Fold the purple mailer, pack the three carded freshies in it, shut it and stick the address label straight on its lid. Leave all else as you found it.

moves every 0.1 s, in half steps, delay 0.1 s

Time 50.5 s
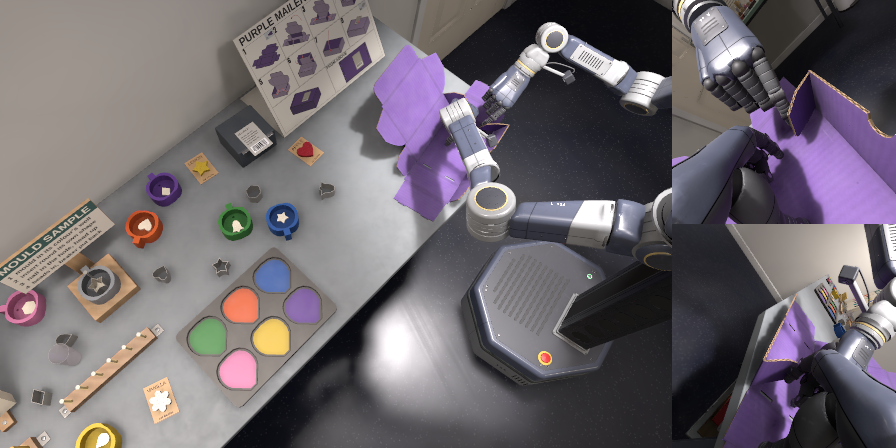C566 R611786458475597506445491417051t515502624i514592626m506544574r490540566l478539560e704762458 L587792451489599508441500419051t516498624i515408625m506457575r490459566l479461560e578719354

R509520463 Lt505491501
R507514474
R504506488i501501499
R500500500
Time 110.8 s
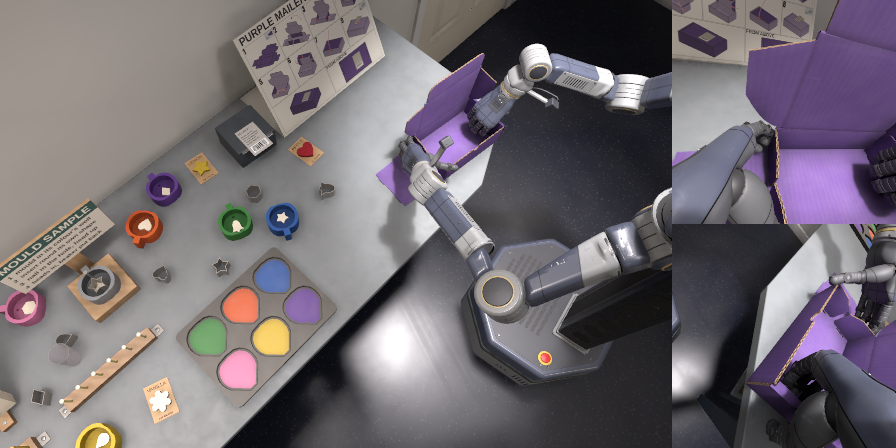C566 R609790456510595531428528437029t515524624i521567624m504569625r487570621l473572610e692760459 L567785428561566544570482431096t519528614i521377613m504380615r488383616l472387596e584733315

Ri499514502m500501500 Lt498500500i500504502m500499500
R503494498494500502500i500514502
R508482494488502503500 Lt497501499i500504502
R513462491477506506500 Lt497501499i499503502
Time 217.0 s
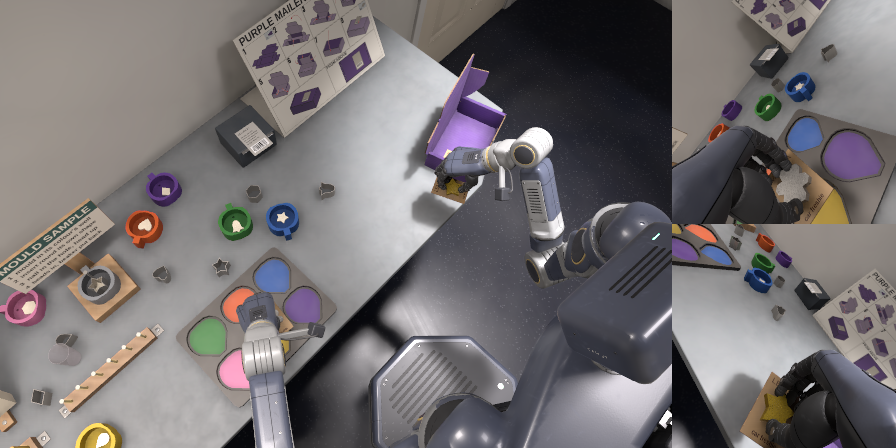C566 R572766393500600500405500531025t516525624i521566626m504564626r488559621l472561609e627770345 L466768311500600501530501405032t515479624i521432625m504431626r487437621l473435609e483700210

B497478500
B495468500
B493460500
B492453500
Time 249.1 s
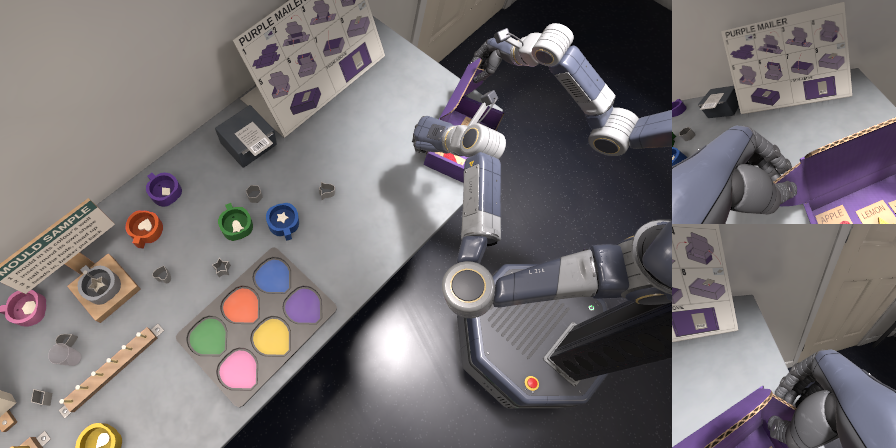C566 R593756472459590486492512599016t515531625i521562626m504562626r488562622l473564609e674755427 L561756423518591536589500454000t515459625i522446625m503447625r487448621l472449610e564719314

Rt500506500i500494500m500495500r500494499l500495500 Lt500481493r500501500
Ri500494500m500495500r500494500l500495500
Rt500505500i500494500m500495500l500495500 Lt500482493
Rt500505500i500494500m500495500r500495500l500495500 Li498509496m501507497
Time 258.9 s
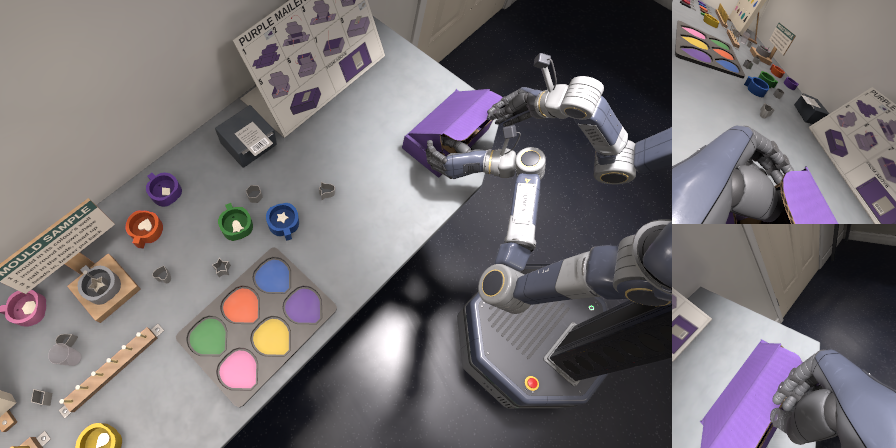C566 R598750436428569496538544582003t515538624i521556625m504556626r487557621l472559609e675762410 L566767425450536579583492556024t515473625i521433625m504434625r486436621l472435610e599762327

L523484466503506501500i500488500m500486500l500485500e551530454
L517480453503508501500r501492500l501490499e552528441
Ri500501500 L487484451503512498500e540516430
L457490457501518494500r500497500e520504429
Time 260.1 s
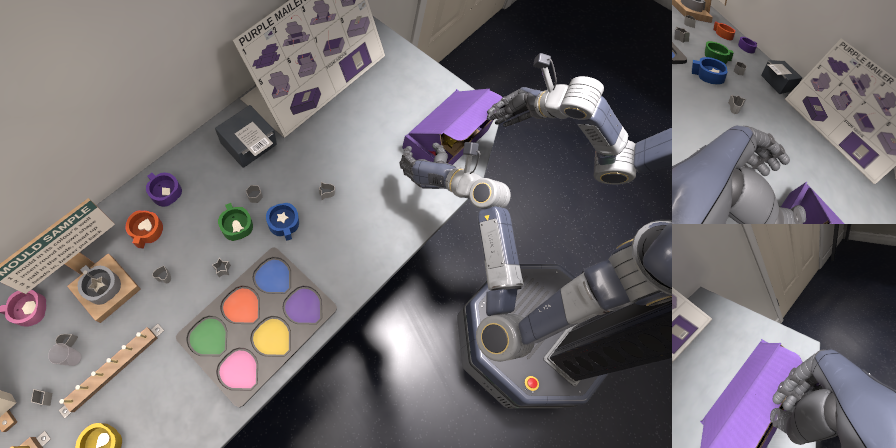C566 R598750436428569496538543582004t515538624i521556625m504557625r487557621l472559609e675762410 L555763419505547588598479506050t515486624i521421625m504420625r488420621l473418609e586751299

L478498522491534489500e425412495
L480498520491534489500e427404503
L480500520492534488500
L478498522492532488500e451414523
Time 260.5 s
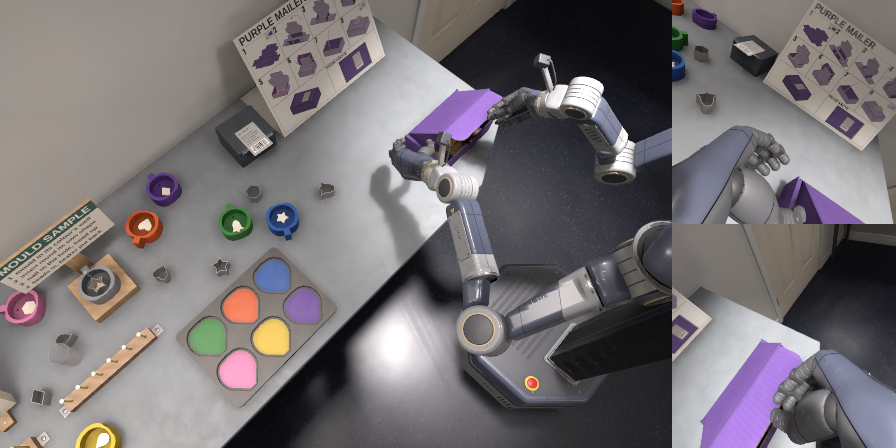C566 R598750436428569496538543582003t515538624i520557625m504556625r487557621l472559609e675763410 L550764423531551580594471482050t515486624i521421625m504420625r488420621l473418609e571730300

Ri501501500 L477498523491532489500e468444535
Ri501500500 L479498523491534489500e479470545
L481498525492534491500
L481498525492534491500
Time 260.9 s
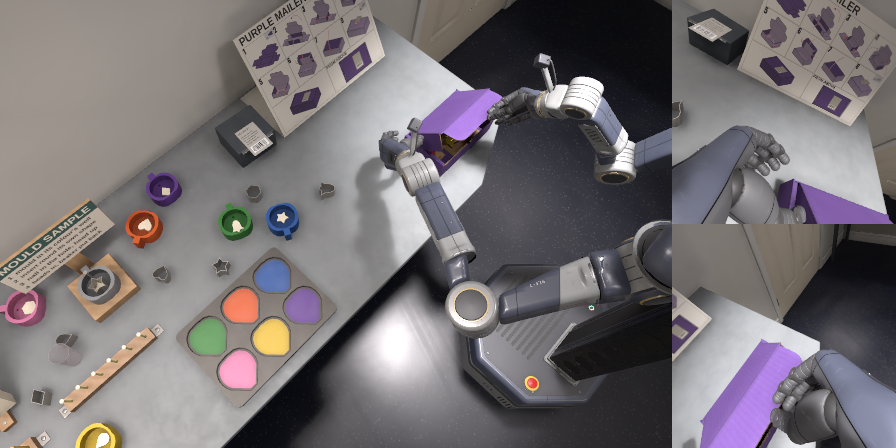C566 R598750436428569496538543582003t515538624i521556625m504556625r487557621l472559609e675763410 L545763428553553566585463462050t515486624i521421625m504420625r488420621l473418609e566723309

L484500527492536488500
L487500530492536488500
L498502540492534491500
L509502549493530493500
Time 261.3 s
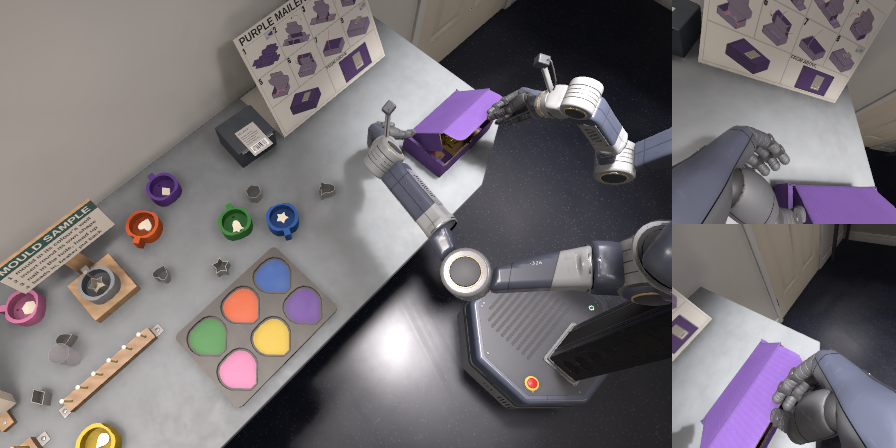C566 R598750436428569496538543582003t515538624i521556625m504556625r487557621l472559609e675762410 L543764435573551546568453444050t515486624i521421625m504420625r488420621l473418609e566722329

Ri499500500 L531504554495518496500
L548506554497506499500
L555506554e513498537
Ri500501501 L555506554e513498534
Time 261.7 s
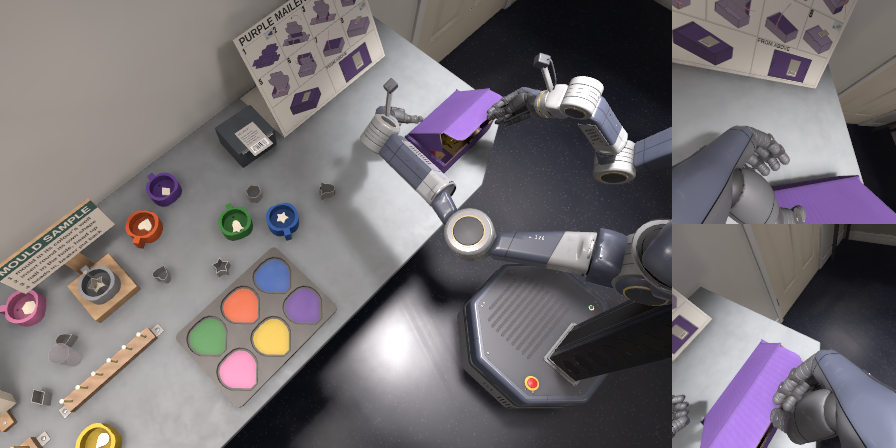C566 R598750436428569496538543582003t515538624i521556625m504556625r487557621l472559609e675762410 L552765447578550538562450439050t515486624i521421625m504420625r488420621l473418609e569720343

L554506553e515500538
L554508548e515502538
Ri500501500 L548510543499500498500
Ri500502500 L543512536498500497500
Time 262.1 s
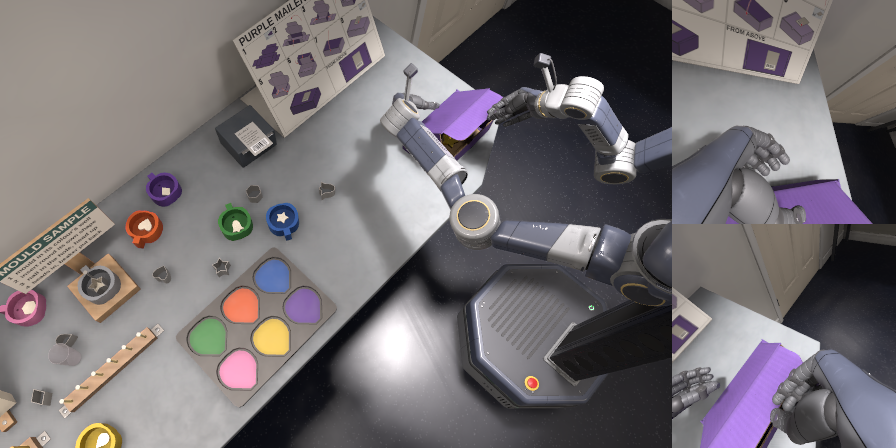C566 R598750436428569496538544582003t515538624i521555626m504556625r487557621l472559609e675762410 L563767458578550538561449439050t515486624i521421625m504420625r488420621l473418609e572720351

L535510527498498497500
L527508518
L516504509499500498500
hold
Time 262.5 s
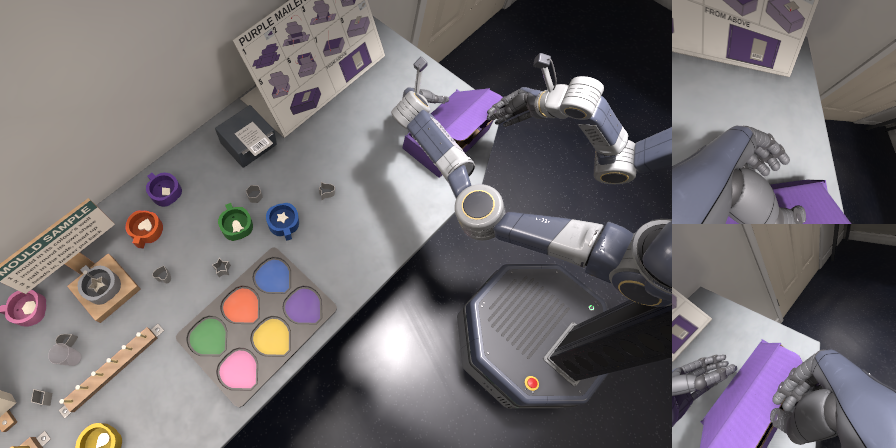C566 R598750436428569496538544582003t515538624i521556625m504556625r487557621l472559609e675762410 L568769463579548537561447441050t515486624i521421625m504420625r488420621l473418609e575721355

hold
hold
L511502491
L519506485497500499500
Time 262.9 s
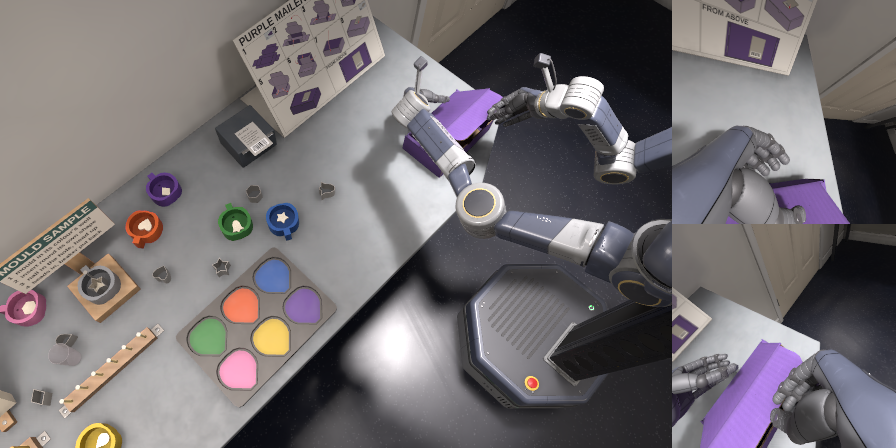C566 R598750436428569496538544582003t515538624i521556625m504556625r487557621l472559609e675762410 L570770462579548537560447441050t515486624i521421625m504420625r488420621l473418609e575721354

R503504498506504501500i501502501 L517506486
R502510496514506503500 L509502492
R503518493522510504500 L507500496
R503526491529514507500 L505500497
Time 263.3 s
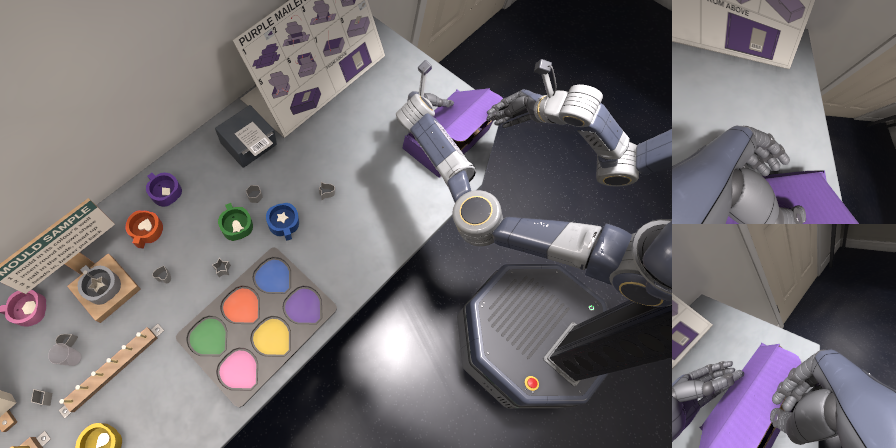C566 R599753435426567509542534584003t515538624i522556626m504556625r487557621l472559609e678765408 L571770460579549537560446441050t515486624i521421625m504420625r488420621l473418609e574722352

R505532489529510514500 L503502498501500502500
R506536491527504523500 L503504498
R506538494524500522500m500501500 L503506498501500502500l499500500
R503540498520500520500i500503500 L503506498503500501500
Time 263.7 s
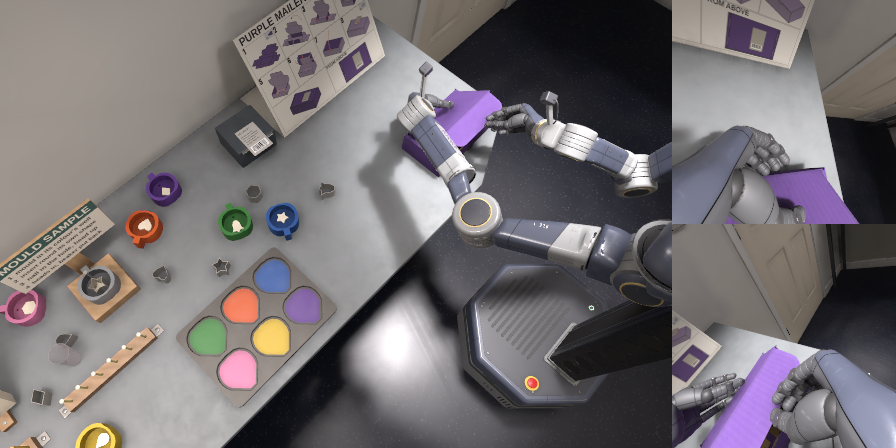C566 R599759434419554523541524588003t515538624i522555625m504556625r487557621l472559609e693770402 L571771460579549537561447441050t515486624i521421625m504420625r488420621l473418609e574723351

R498540501513500513500 L503506498503500501500
R493538504504500507500i499504501 L503506498501500502500l499501501
R489534509496500498500m500501501 L503508498501500502500
R489528512488500489500 L505508497501500502500l499502501
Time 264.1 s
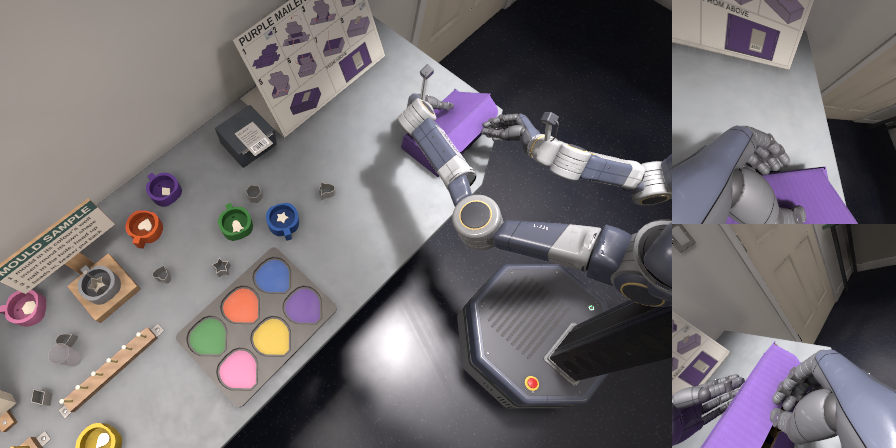C566 R598767435416549525540522589003t515538624i521556625m504556625r487557621l472559609e699772400 L571773460578549538561449440050t515486624i521421625m504420625r488419621l473417609e574725350

R487520516480500480500i500504501 L505506497502500503500
R487514516476500475500 L505504497502500503500
R487508516474500472500 L506502498502500503500t499499500r500502501l499502500
R487506513472500473500 L506502498502500503500
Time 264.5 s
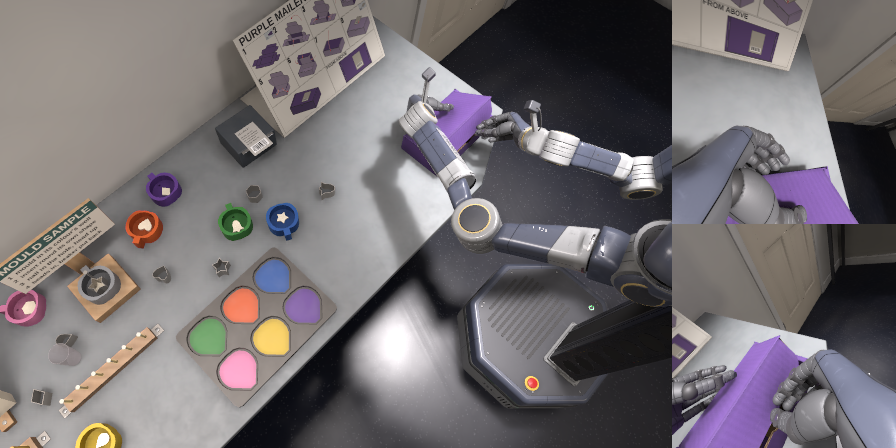C566 R596771438426566516544529585003t515538624i520555624m504557626r487557621l472559609e688769404 L572773460577551539563452438050t516486625i521421625m504420625r488419622l473418610e573726349

R489502512477500479500i501506502 L505502497
R493500507484500484500 L505502497503500501500l499502500
R496500505492500491500
Ri501506502 Lt498499500r499502499
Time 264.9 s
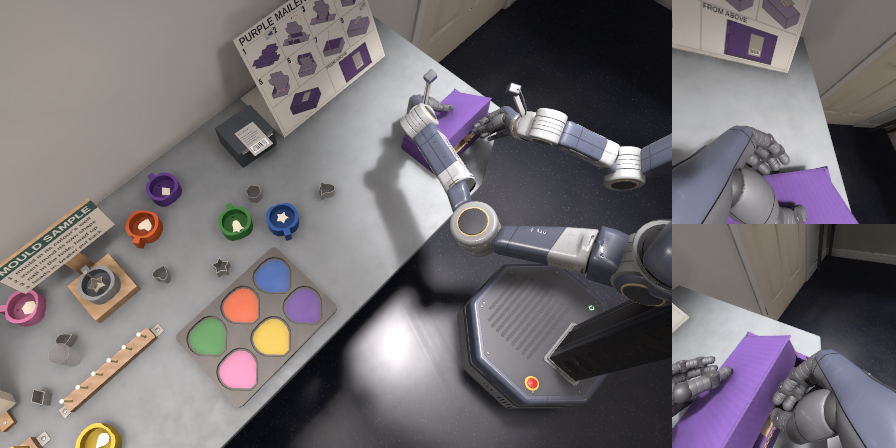C566 R595771439435575508548533581003t515538624i521555625m504557626r487557621l472559609e680766407 L572774460576551540563454437050t516486625i521421625m504420625r488420622l473418609e573726348

hold
Ri501506502
hold
Ri500506502 Ll499501500
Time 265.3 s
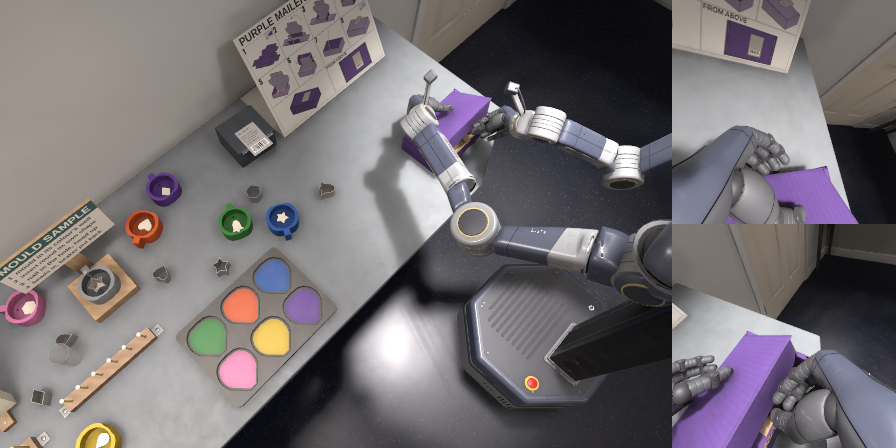C566 R595771439435576507548534581004t515538624i521556625m504557626r487557621l472559609e680765407 L572773460576551540563454437050t516486625i521421625m504420625r487420622l473418609e573726348

R501504502499500498500i500506502 L505504497502500503500t498500499
R501508502496498498500 L507506496504500507500r500502500e496502491
R502512499496498498500 L507510496508500512500t497500499e497506481
R504514499496500498500 L506510494513500516500e498516475
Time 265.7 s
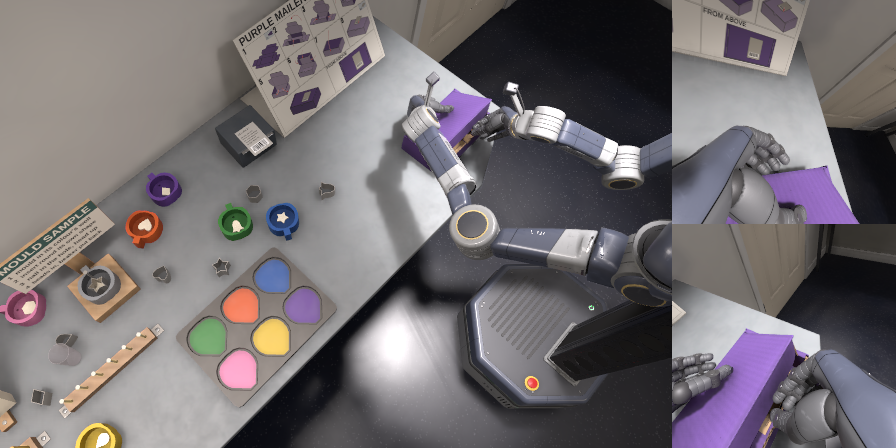C566 R595773439436577505548534581004t515538624i521558626m504557626r487557621l472559609e680766407 L572774459574553542565460436051t517487624i521421625m504420625r487420622l472419609e572727345

R503508498 L507510493512500514500e499518477
R504502499i501503501 L508508494508500509500t494498500l500499500e500512486
R503500501500500500500i501502501 Lr501501500
R501498502i501500500 Lt492498500
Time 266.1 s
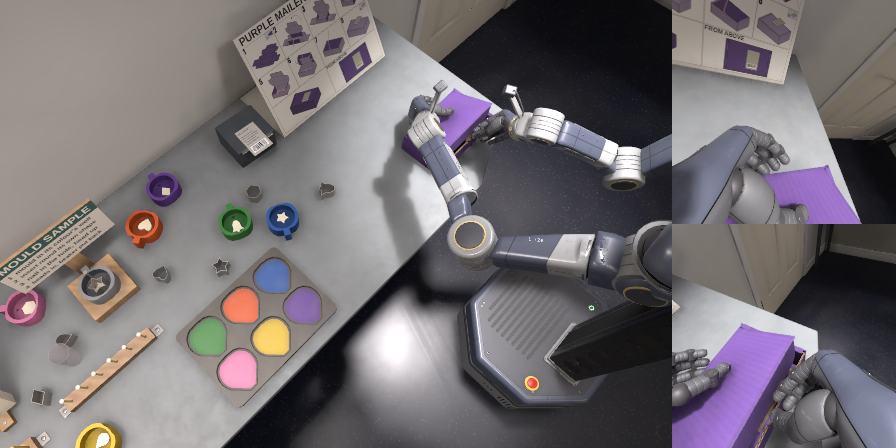C566 R596775438437577505549535580005t515538624i521559627m504557626r487557621l472559609e681766407 L572775459570554546568468433050t518486624i521421625m504420625r487420622l472418609e572729341

hold
Ri500499500 Lt491499500
hold
Lt490498500e508516502
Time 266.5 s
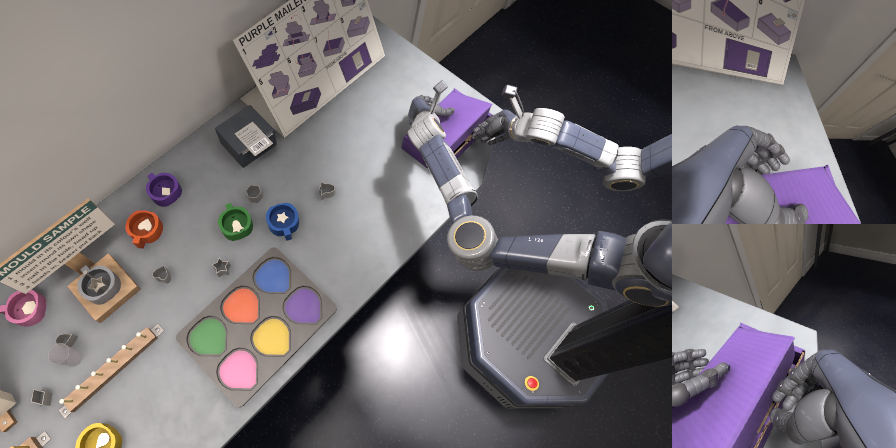C566 R596775438437578505549535580005t515538624i521558627m504557626r487557621l472559609e681766407 L572775459571554546568468434050t518486624i521421625m504420625r488420622l472418609e572729341

Ri500499499 Le516528502
L506508498t490498500r499501500e518532502
Ri501499499 Le517526501
L503508498499500503500t490498499
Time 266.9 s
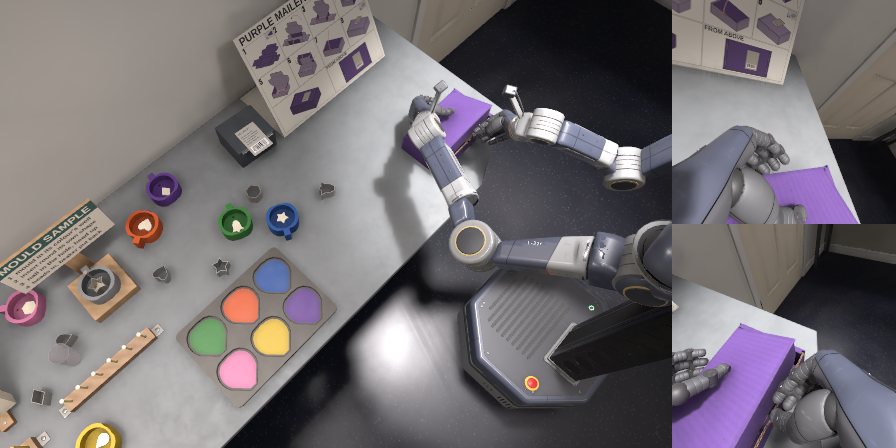C566 R596775438437578505549535580004t515538624i521557625m504557626r487557621l472559609e681766407 L572775459570554546568468434050t516486625i521421625m504420625r487420622l472418609e575734342

hold
hold
R500498500501500502500 L503510498504500507500
R502498499503498505500 L503512498508500512500
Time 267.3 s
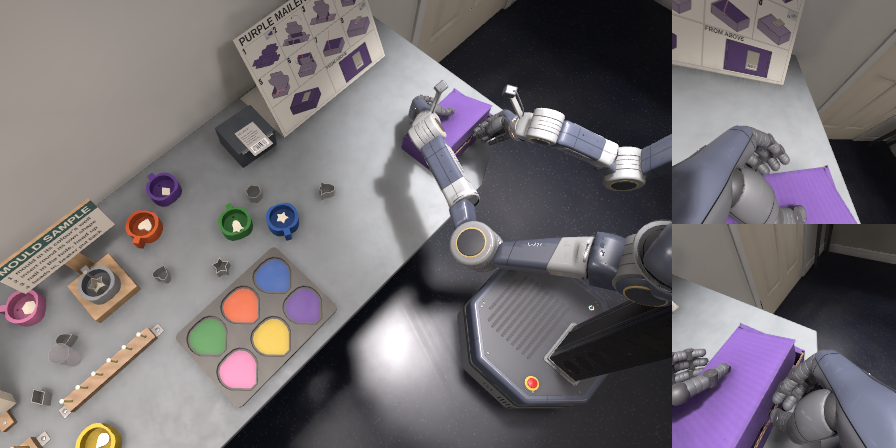C566 R596775438437577505549535580003t515538624i521556625m504557626r487557621l472559609e681766407 L572775459569554547569470433050t515486625i521421625m504420625r487421622l472418609e575735341

R507500496506498506500 L504512495514500517500r500500499
R512500492507498507500 L506512494519498521500t491498498
R516500484507498507500 L507508493522498522500
R521500481507500507500i499500500 L509504492523500523500t495498499
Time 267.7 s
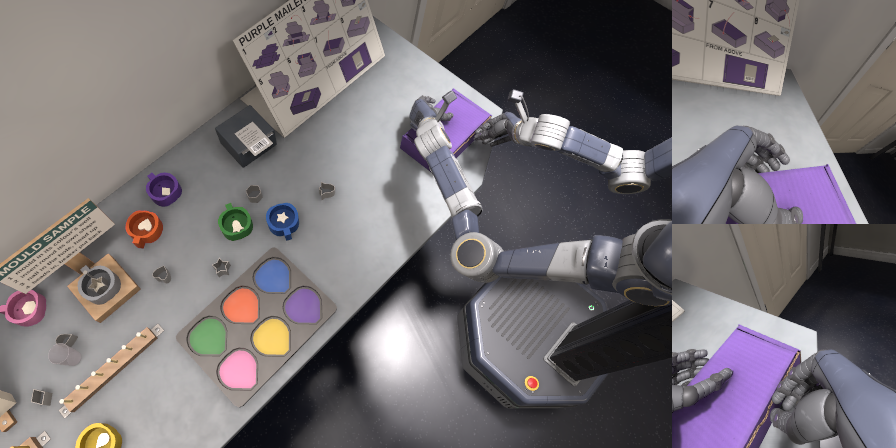C566 R598775436433574508546533583004t515538624i522556625m504557626r487557621l472559609e686768405 L573776459562557555572488432050t511485624i521421625m504420625r487420621l472418609e577741336

R523500480507500507500 L507506493519500521500t497499499r500500501
R521500481504500507500 L506510494513500516500t498500500
R514500486503500505500 L505516497506500508500
R512498492502500503500 L504516499t496501500
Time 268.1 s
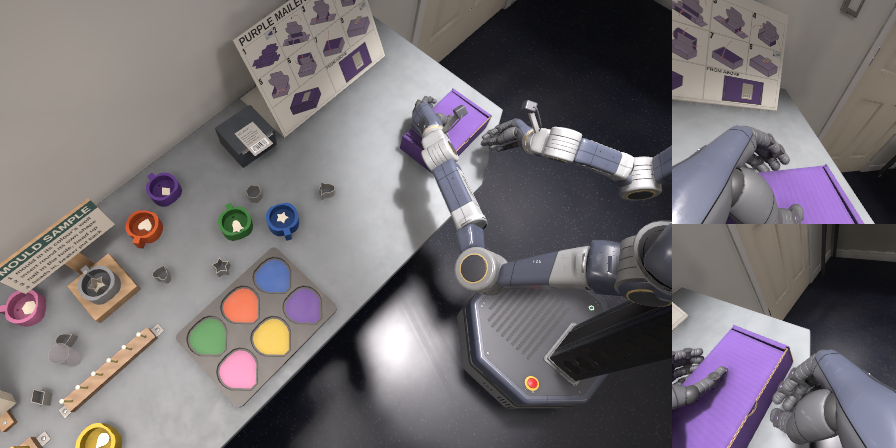C566 R602775432430570511544532584004t515538624i521556625m504557626r487557621l472559609e692770402 L573777458555557561573503431048t515484624i521421625m504420625r487420622l472418609e580746332

R512492504 L499506498
R517482515 L491492494
R527466530502496499500 L481470489498500501500t493502500l501500500e483482489
R534456537504492499500 L473452484e477474487
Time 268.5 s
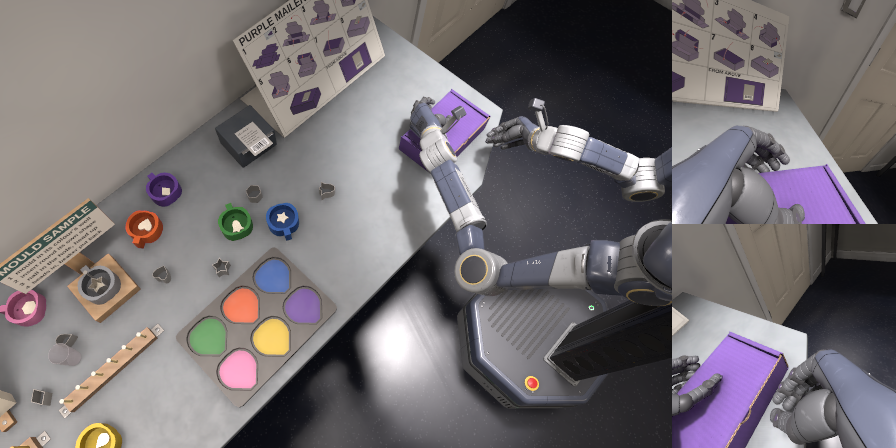C566 R606770437429570510542531585004t515538624i521556625m504557626r487557621l472559609e694771402 L570773456556558560572502431050t510485624i521421625m504420625r487420622l473418609e578744331

R529460536508482497500 L471444481499498503500t502501501e477472487
R517474532510472493500 L471448481498498508500t505500501
R506486527512466492500 L474466486498494518500
R500492522513466494500 L477484491498490530500l499500500
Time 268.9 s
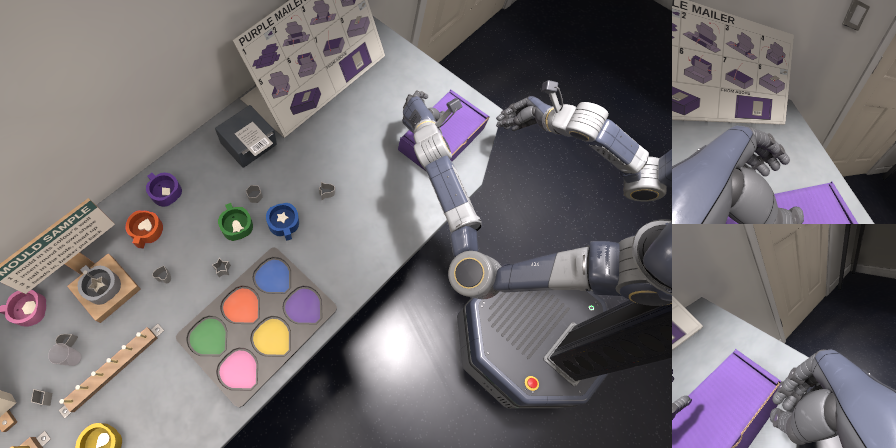C566 R609765443431572502527524593004t515538624i521556625m504557626r487557621l472559609e697771403 L563765453550562560574506433050t514486625i521421625m504420625r487420622l473418609e574738327

R498494518513466494500 L482496495499490534500
R497494517513466494500 L485500496500490536500
R497496517513466494500 L489502495498490537500
R498496518512468492500 L488502496498490537500
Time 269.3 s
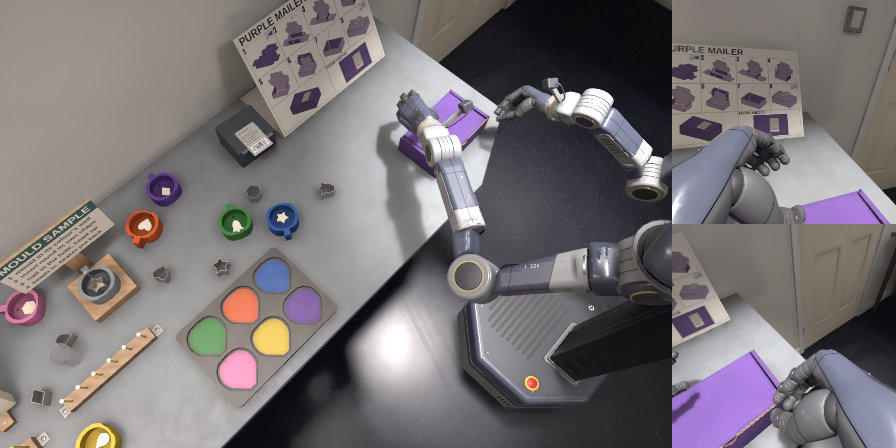C566 R608764446436576491502514599004t515538624i521556625m504557626r487557621l472559609e699771403 L559765452526573563574526438050t515486625i521421625m504420625r487420622l472418609e575740325

R498496518512468492500 L489504498498490537500
R497496517513466494500 L489506498500490536500
R496494515513466494500 L486506497500490536500
R496494515513466494500e495496525 L488506496498490537500
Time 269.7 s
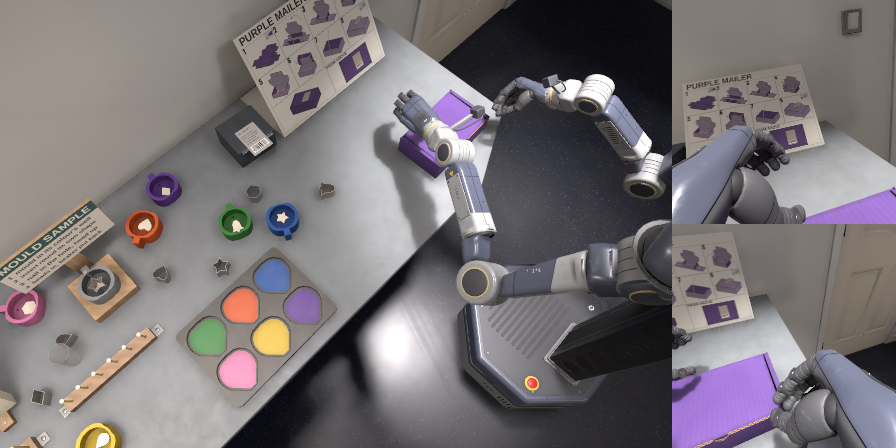C566 R607763450443581483478505597004t515538624i521556625m504557626r487557621l472559609e698771406 L555767452501577563569545444050t515486625i521421625m504420625r487420622l472418609e583750327

R497496517513466494500 L487506494498488537500
R497496517512466492500 L488506496499488534500
R496496515512466492500 L486506497500490536500
R496494515513468494500 L486506497498490537500e542526513
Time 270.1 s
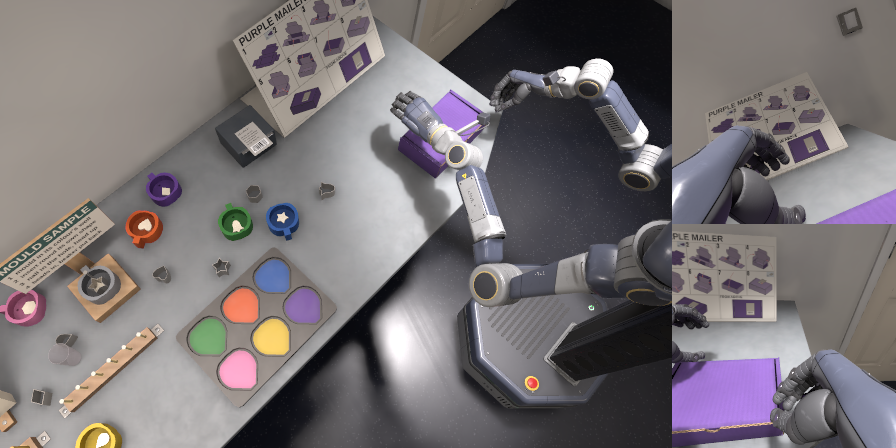C566 R606763453453585477453498588004t515538624i521556625m504557626r487557621l472559609e696770412 L550768451475575561559562448050t515486625i521421625m504420625r487420622l472418609e593758329

R496494515513468494500 L486506497498490537500e540522514
R497496514510468493500 L486506497500490536500e540522514
R498496511508474494500 L491506497500492529500
R498496508508482497500 L493504497499494520500
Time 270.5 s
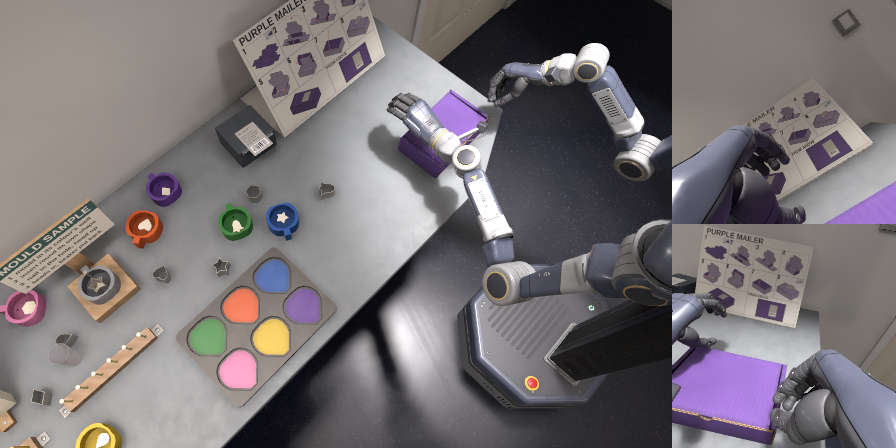C566 R606762457463589474434495575004t515538624i521556625m504557626r487557621l472559609e694767417 L547770450453566558545575451050t515486625i521421625m504420625r487420622l472418609e601763331

R499498503504490499500 L496500498499496510500
L501498497501498504500
L501496497
hold
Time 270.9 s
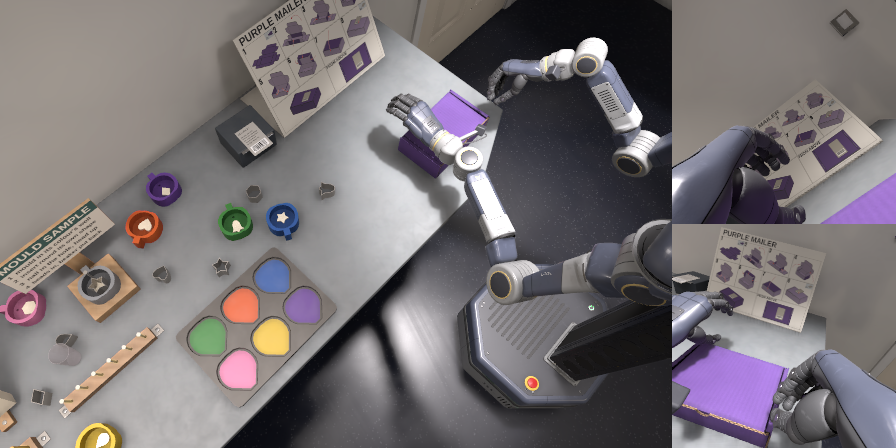C566 R606762457464590474431493572004t515538624i521556625m504557626r487557621l472559609e693767418 L546770450449564557543577452050t515486625i521421625m504420625r487420622l472418609e602763332

hold
hold
R501500497
R499500496
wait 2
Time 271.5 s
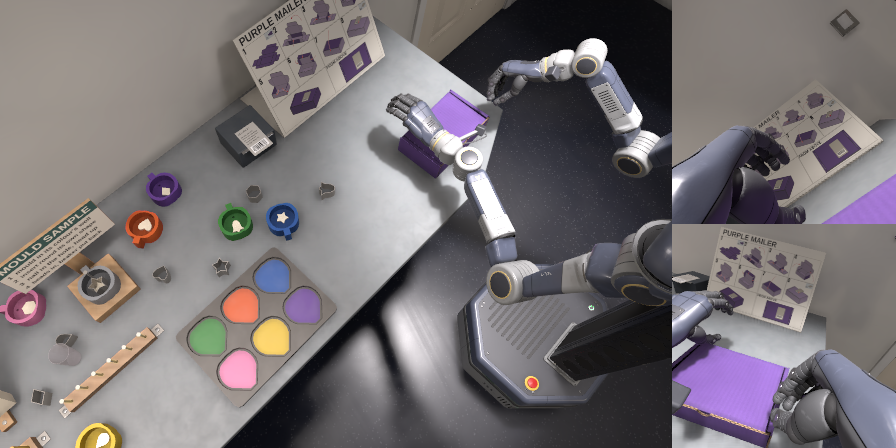C566 R605762457464590474431493572004t515538624i521556625m504557626r487557621l472559609e693767418 L546770450449564557543577452050t515486625i521421625m504420625r487420622l472418609e602763332

hold
B501503500
B504510500
B508519500
R495500496 B512529500
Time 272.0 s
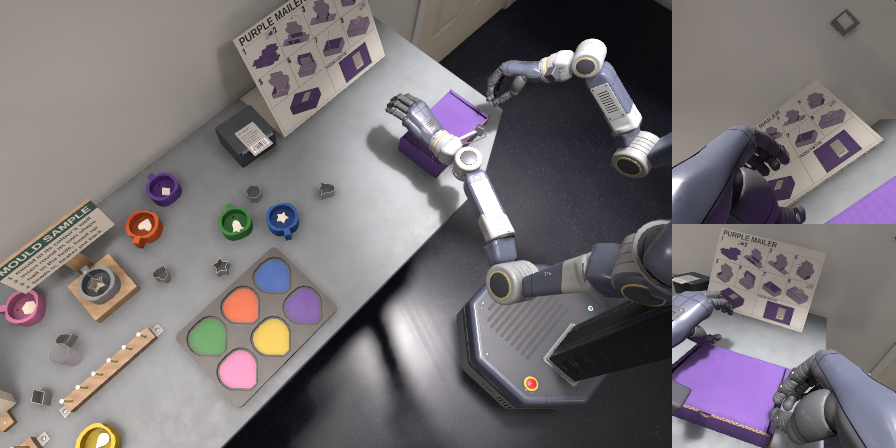C566 R603762456464590474431493572004t515538624i521556625m504557626r487557621l472559609e689767416 L544769449449564557542577452050t515486625i521421625m504420625r487420622l472418609e598763330

B515539500
B519546500
B521552501
B523556501
